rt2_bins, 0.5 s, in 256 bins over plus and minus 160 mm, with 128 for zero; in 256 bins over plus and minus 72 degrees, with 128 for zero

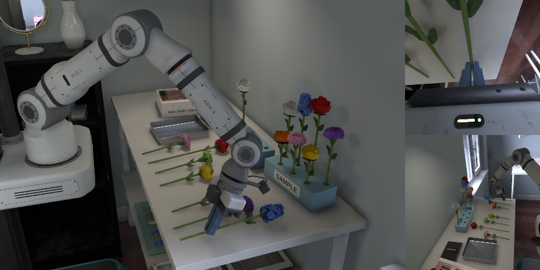R 439 -391 31, -40 -2 -92, 5 -100 0, 4. Camera 207 -1132 660, 25 87 -43, 96 -28 -1

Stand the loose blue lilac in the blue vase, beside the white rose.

0 151 196 169 124 104 130 254
